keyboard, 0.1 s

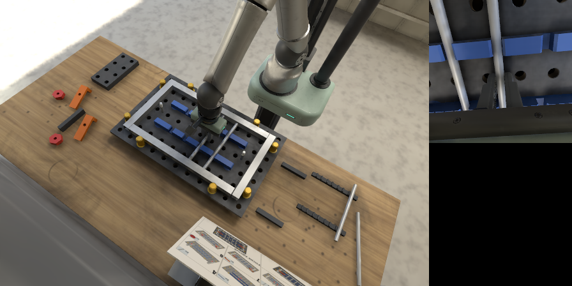R 26 749 446, 0 100 0, -84 0 54, 11. Base. Camera 807, 6 87 49, 100 -7 0

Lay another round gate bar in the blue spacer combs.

> z11
